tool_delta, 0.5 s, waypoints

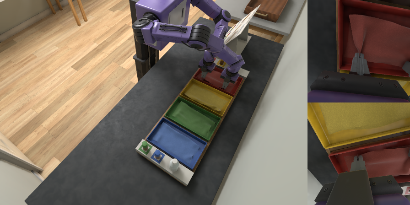R 448 952 770, 0 100 0, -80 0 60, 2. L 323 953 863, 0 100 1, 80 0 -60, 2. Base. Camera 1800, -2 83 56, 100 3 0

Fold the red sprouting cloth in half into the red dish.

R500500507500500500498 L499500508500500500498 B500500500
